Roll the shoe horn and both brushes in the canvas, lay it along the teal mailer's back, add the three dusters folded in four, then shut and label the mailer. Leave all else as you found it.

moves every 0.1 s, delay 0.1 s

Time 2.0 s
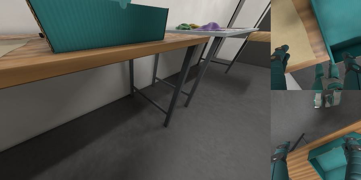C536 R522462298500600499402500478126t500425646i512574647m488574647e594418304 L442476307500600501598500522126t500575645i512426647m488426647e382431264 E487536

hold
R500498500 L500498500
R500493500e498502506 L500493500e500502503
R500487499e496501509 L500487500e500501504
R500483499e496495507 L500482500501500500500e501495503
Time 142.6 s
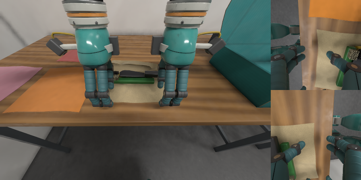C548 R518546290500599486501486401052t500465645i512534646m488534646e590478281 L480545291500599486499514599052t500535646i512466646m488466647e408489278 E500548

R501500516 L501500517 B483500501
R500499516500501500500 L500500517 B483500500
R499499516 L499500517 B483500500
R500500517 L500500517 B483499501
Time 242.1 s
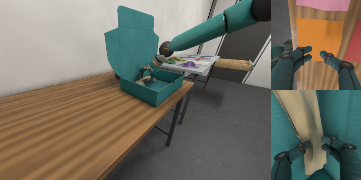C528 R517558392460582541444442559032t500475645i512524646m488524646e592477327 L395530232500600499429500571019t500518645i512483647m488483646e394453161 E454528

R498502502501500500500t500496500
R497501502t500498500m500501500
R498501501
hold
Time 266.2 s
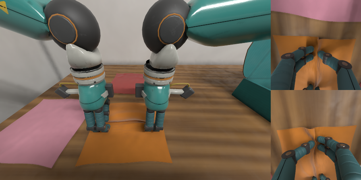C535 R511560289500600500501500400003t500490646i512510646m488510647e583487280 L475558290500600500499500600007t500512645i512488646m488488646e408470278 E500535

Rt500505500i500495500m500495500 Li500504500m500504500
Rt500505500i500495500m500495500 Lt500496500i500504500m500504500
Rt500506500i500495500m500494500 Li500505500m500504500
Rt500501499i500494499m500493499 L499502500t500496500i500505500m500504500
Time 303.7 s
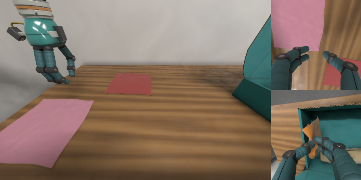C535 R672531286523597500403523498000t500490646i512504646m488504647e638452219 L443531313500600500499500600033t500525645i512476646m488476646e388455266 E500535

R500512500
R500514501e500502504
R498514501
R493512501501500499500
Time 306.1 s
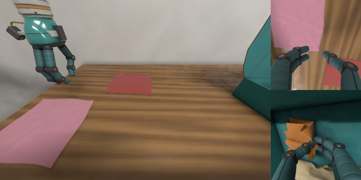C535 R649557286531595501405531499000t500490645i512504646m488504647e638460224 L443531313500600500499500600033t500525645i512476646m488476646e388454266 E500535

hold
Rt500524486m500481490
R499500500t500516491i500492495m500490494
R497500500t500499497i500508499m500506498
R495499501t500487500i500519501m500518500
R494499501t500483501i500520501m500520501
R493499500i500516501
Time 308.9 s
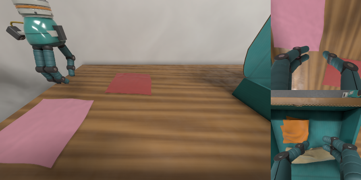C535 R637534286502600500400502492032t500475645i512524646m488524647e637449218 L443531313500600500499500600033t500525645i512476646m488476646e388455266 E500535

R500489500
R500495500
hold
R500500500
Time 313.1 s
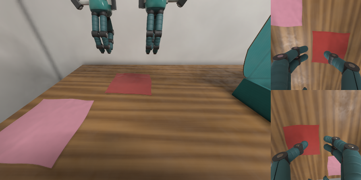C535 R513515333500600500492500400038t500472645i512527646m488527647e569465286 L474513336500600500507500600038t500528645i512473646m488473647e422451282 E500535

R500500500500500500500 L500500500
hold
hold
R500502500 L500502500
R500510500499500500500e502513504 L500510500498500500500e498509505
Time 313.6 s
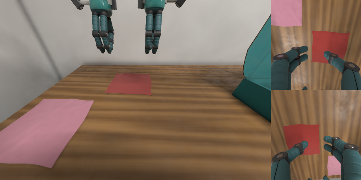C535 R512515333500600500492500400038t500472645i512527646m488527647e569465286 L474514337500600500507500600038t500528645i512473646m488473647e422452282 E500535

R500521500498500500500e504531510 L500522500e494522511
R501531500497500500500e506544514 L500531500498500500500e488532516
R501527501e507543514 L500526501e486531515
R500521500e506538512 L500521500e488529512
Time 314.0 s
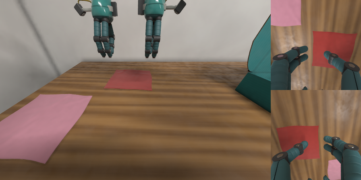C535 R515523335500600496492496400038t500472645i512527646m488527647e573478293 L476522339500600497508503600038t500528645i512473646m488473647e421459291 E500535

R500515500e504532511 L500515499e490526510
R500513500501500500500e503529510 L500513500e492526509
R500515500501500500500e503529509 L500514501501500500500e493527508
R500513500501500500500e502528508 L500512501e493527507
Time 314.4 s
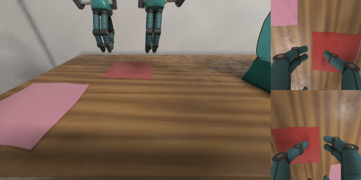C535 R515519337500600498491498400038t500472645i512527646m488527647e575480299 L476518341500600498509502600038t500528645i512473646m488473647e416460298 E500535

R500505501502500500500e500523508 L501506500501500500500e495524506
R500499500e499512504 L500499500502500500500e497514503
hold
hold
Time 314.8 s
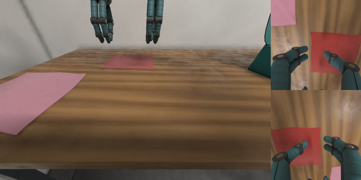C536 R512506333500600500491500400038t500472645i512527646m488527647e571473297 L473505338500600501509499600038t500528645i512473646m488473647e411454295 E500535

R500504500
hold
hold
R499503504 L500502504
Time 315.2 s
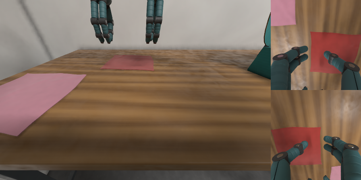C536 R512508333500600500491500400038t500472645i512527646m488527647e571474297 L473506338500600500509500600038t500528645i512473646m488473647e412455295 E500535

R499505509e499494501 L500504509
R499506514e499488502 L501506515
R499506519e496487503 L501507519
R498507520e493488503 L501508520
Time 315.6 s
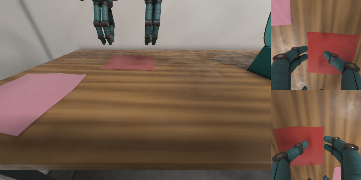C536 R511510339500600499491499400038t500472645i512527646m488527647e570470298 L473508344500600500509500600038t500528645i512473646m488473647e415456297 E500535

R498507520e490492502 L501508520
R498507520 L502507520
R498508520 L501508520
R498508520 L501508520500500500500
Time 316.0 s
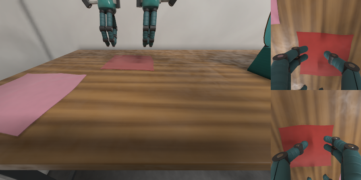C536 R510513348500600499491499400038t500472645i512527646m488527647e564468299 L474512353500600500509500600038t500528645i512473646m488473647e423458298 E500535

R498507519 L501507519
R498506516 L501506516
R499504511 L501504511
R500502506 L501502506
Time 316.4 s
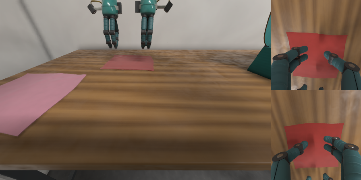C536 R510516355500600499491499400038t500472645i512527646m488527647e558466300 L474514359500600499509501600038t500528645i512473646m488473647e430459300 E500535

hold
hold
hold
R500503501 L499503500
R500505501 L499505501
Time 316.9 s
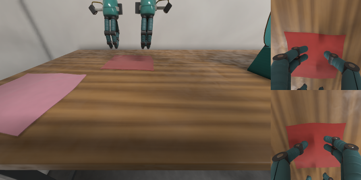C536 R510516356500600500491500400038t500472645i512527646m488527647e557466300 L474514360500600500509500600038t500528645i512473646m488473647e430459300 E500535

R501508502 L499508502
R501510503501501500500 L500510502
R501511503 L500512502
R501511502 L500512502
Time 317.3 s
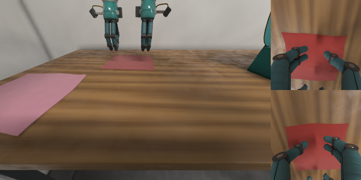C536 R510520357500600500491500400038t500472645i512527646m488527647e557469300 L474518361500600500509500600038t500528645i512473646m488473647e431461300 E500535

R501511502 L500511501
R500511501 L500511501500501501500
R500511500 L500511501
R500511500 L500511500
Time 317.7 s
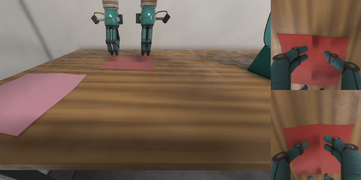C536 R510524357500600500491500400038t500472645i512527646m488527647e557471299 L474523361499600500509500600038t500528645i512473646m488473647e432463300 E500535

R500511501 L500511500
R500511500 L500511500
R500509500 L500509500
R500506500 L500506500
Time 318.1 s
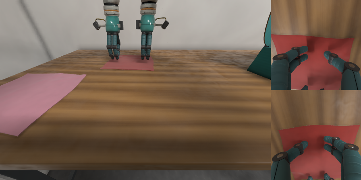C536 R510529357500600500491500400038t500472645i512527646m488527647e556473299 L474528361499600500510500600038t500528645i512473646m488473647e433466300 E500535

R500503500
L500501500
hold
hold
hold
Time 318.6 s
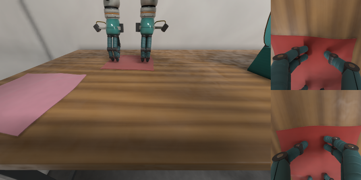C536 R510530357500600500491500400038t500472645i512527646m488527647e556474299 L474529361499600500510500600038t500528645i512473646m488473647e433466300 E500535

R500501500 L500501500
hold
R500502500 L500502500
R500502500
R500502500 L500502500
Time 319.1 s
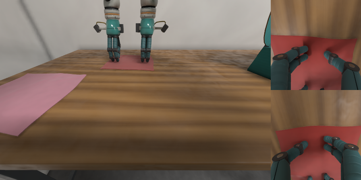C536 R510531358500600500491500400038t500472645i512527646m488527647e556474299 L474530361499600500510500600038t500528645i512473646m488473647e433466300 E500535

R500502500 L500502500
R500502500
R500502500 L499502500
hold
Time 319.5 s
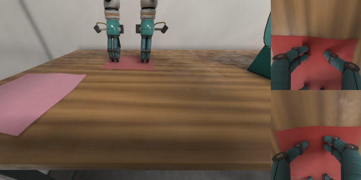C536 R510532358500600500491500400038t500472645i512527646m488527647e556474299 L474530362499600500510500600038t500528645i512473646m488473646e433467300 E500535

hold
Rt500504500i500496500m500496500 Lt500497500i500503500m500504500
Rm500495500 Lt500496500i500504500
Rt500504500i500496500 Lm500504500
Rt500504500i500496500m500495500 Lt500496500i500504500m500504500
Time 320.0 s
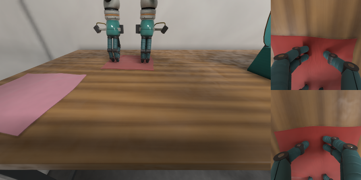C536 R510532357500600500491500400032t500475645i512524646m488524646e556474299 L474530362499600500510500600033t500526645i512475646m488475646e433467300 E500535

Rt500504500i500496500m500495500 Lt500496500i500504500m500504500
Rt500504500i500496500 Lt500496500m500504500
R500502501t500504500i500496500m500495500 Lt500496500i500504500m500504500
Rt500504500i500496500m500495500 Lt500496500i500504500m500504500
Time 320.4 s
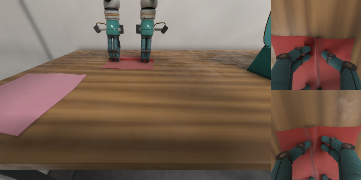C536 R510532358500600500491500400022t500480645i512519646m488519646e556474299 L474530362499600500510500600024t500521645i512480646m488480646e433467300 E500535

Rt500504500i500496500 Lt500496500m500504500
Rt500504500i500496500m500496500 L500502500t500496501i500504501m500504501
Rt500504500i500496500m500496500 Lt500496501i500504501m500504501
Rt500504500i500496500m500496500 Lt500496500i500504500m500504500
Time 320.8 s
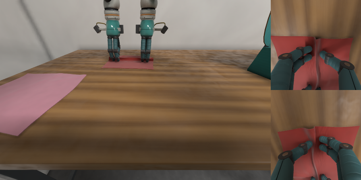C536 R510532358500600501491501400013t500484645i512515646m488514646e556474299 L474530362499600500510500600016t500517646i512484647m488484647e433467300 E500535

Rt500504500i500496500m500496500 Lt500495500i500506500m500505500
Rt500504500i500496500m500496500 Lt500495500i500506500m500506500
Rt500504500i500496500m500496500 Lt500495500
Rt500504500i500496500m500496500 L500502499t500495500i500505500m500505500
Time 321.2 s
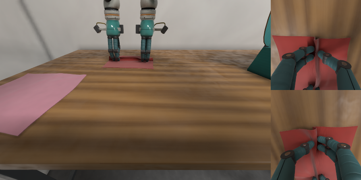C536 R510532358500600501491501400005t500489645i512511646m488510646e556474299 L474530362499600500510500600005t500512645i512490647m488490647e433467300 E500535

Rt500504500i500496500m500496500 Lt500495500i500506500m500505500
Rt500504500i500496500m500496500 Lt500495500m500505500
Rt500504500i500496500m500495500 Lt500495500i500506500m500505500
R501502500t500504500i500496500m500495500 L499502501t500499499i500507499m500506499
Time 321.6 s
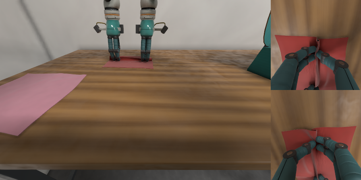C536 R510532358500600501491501400000t500492645i512507646m488508647e556474299 L474530361499600500509500600000t500509646i512493648m488493647e433467300 E500535

R501502500t500505500i500496500m500494500 Lt500498499i500505499m500505499
Rt500506500i500495500m500498499 Lt500488495i500510496m500509496
Rt500501499i500495500 L499502500t500478489i500515492m500515492
R501502500t500511495i500492497m500490496 Lt500472484i500521488m500520489
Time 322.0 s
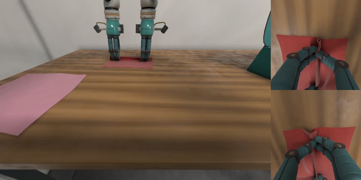C536 R510531358500600501491501400000t500493647i512505648m488507648e556474299 L474530361499600500510500600000t500509646i512494648m488495647e433467300 E500535

R501502500t500519489i500486492m500482492
Rt500526485i500481489m500478489 Li500520489
Rt500522486
R500501500t500520487m500484491
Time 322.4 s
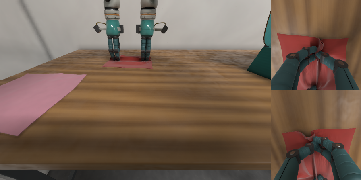C536 R510532358500600500491500400000t500500644i512502646m488500645e556474299 L474530361499600500510500600000t500508646i512495647m488495647e433467300 E500535

hold
R500502500
Ri500484491 L500502501
hold
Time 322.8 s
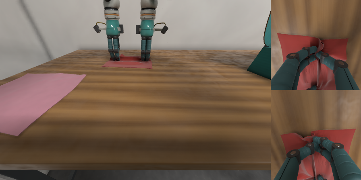C536 R510532357500600501491501400000t500500643i512501646m488500645e556475299 L474530361499600500510500600000t500508646i512495647m488495647e433467300 E500535

R500502500 L500502500
hold
R500502501
Rm500485492
hold
